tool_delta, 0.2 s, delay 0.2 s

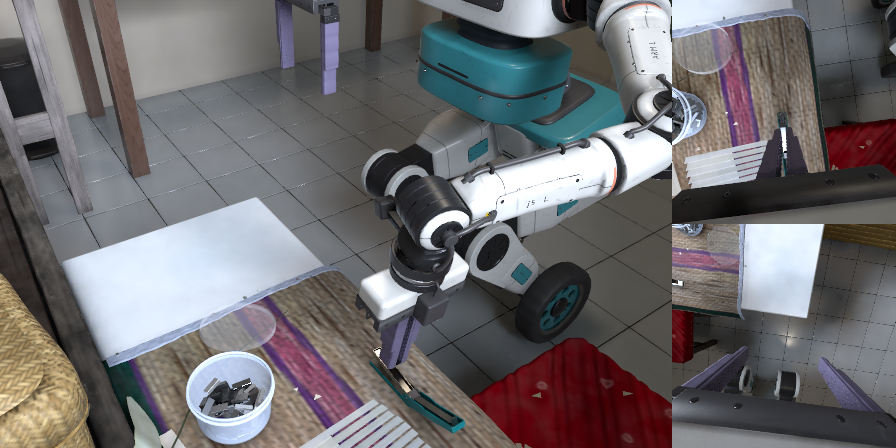R -50 395 990, 0 100 0, -55 0 84, 128. L 78 610 547, -9 99 14, 84 0 55, 8. Camera 662, 0 59 81, 100 0 0

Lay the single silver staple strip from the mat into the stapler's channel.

R500500500 L500499511500499500497
